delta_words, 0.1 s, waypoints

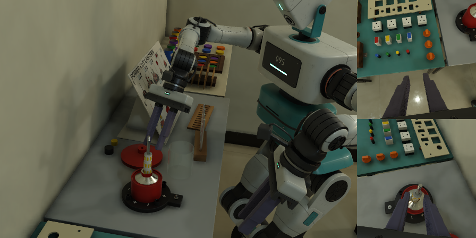R -28 636 1005, -28 84 -46, -85 0 52, 30. L 183 579 638, -40 92 6, 15 0 99, 30. Base. Camera 819, 3 48 88, 100 -7 0

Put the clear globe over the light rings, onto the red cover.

R right 41 up 55 away 25 tipaway 0 L right 0 tipaway 0 B500500500
